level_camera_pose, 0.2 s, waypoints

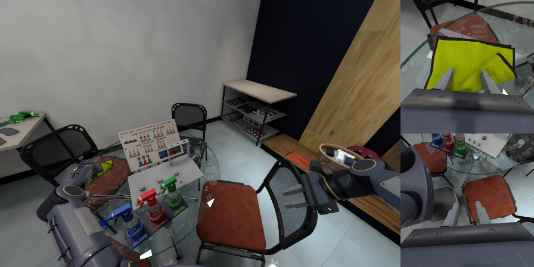R 304 454 251, -55 81 20, 34 -1 94, 35. L -706 734 581, -44 76 47, 73 0 69, 60. Base. Camera 759, 0 57 82, 100 0 0
R576614313445581520534499594035 L323683395456576547573500569060 B500500500

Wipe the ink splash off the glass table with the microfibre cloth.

L323684395456577546573501569050
